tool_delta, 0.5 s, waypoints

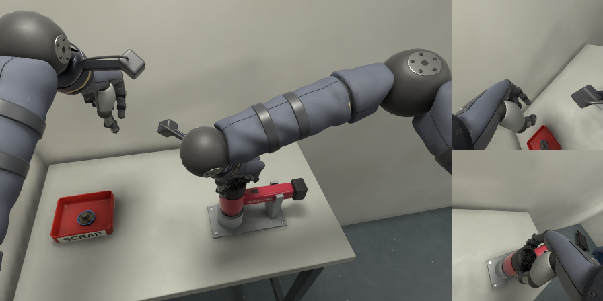R 33 503 374, 0 100 0, 62 1 79, 50, tips 16 14 125, 24 79 125, 7 80 125, -10 43 56, -22 41 51. L -188 360 408, 0 100 0, -5 0 -100, 12, tips 15 -27 124, 15 -66 125, 7 -44 75, -10 -40 66, -21 -39 59. Base. Camera 658, 3 73 68, 100 -4 0

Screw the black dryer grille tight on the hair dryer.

R499500501500500560485t501526495i498488498m500486497r500500500l500500500 L500500499500500500501t500499500i501500500m500500499r500500500l500500500 B500500500
